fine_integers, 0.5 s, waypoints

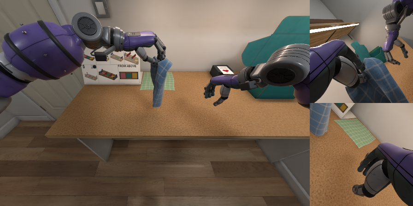R 501 -240 162, 1 1 -100, 94 34 1, 32, tips 15 23 124, 21 71 125, 4 70 125, -13 71 122. L 564 -15 293, 21 -55 -81, -13 81 -58, 0, tips 16 -42 123, 21 -56 125, 4 -57 125, -12 -51 122. Base. Head 0 46. Camera 186 0 463, 70 0 -72, 0 -100 0
50053,-24004,16168,17967,25712,184,3181,1504,2344,12428,2130,7059,12509,418,6992,12500,-1254,7101,12194,56355,-1535,29335,-2846,28297,-8851,0,1591,-4169,12268,2149,-5633,12481,395,-5675,12538,-1224,-5130,12161,0,0,0,3,8015

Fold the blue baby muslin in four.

50062,-24000,16217,17962,25705,186,3181,1510,2278,12432,2127,7064,12507,406,6910,12497,-1252,7105,12190,57041,-725,35560,-3535,26765,-10843,0,1600,-5136,11886,2087,-4931,12210,438,-5288,12399,-1224,-5116,12158,4,-5,0,3,8041
